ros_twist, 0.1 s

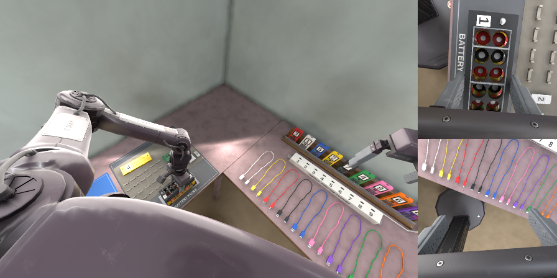R 417 -324 1256, 0 0 -100, 0 -100 0, 110. L 301 252 891, -23 12 -97, 46 89 0, 58. Base. Head 20 54. Camera 123 25 1609, 54 20 -81, 34 -94 0

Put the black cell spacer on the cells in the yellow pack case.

right_twist: {linear: {x: 0.000, y: 0.000, z: 0.000}, angular: {x: 0.00, y: 0.00, z: 0.00}}
right_gripper: {position: 0.110}
left_twist: {linear: {x: -0.007, y: -0.003, z: -0.013}, angular: {x: 0.00, y: 0.00, z: 0.00}}
left_gripper: {position: 0.052}
cmd_vel: {linear: {x: 0.000, y: 0.000}, angular: {z: 0.00}}
head: {pan: 0.00, tilt: 0.00}
